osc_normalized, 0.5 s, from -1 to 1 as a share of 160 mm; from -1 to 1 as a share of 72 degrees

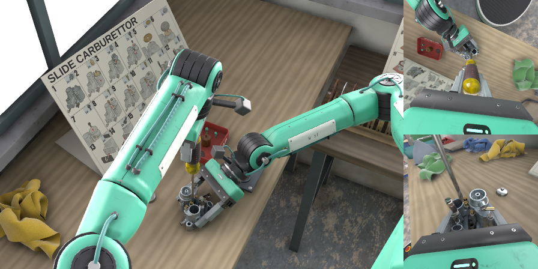R 561 -60 20, 29 84 -46, 94 -33 0, 75. L 557 -59 256, 7 4 -100, -36 93 1, 31. Base. Camera 139 433 1053, 40 -51 -76, -79 -61 -1

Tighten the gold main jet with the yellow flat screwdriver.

[0.000, 0.000, 0.000, 0.000, 0.000, 0.000, -0.19, -0.007, 0.005, -0.002, 0.001, -0.006, 0.786, 1.00, 0.000, 0.000, 0.000]
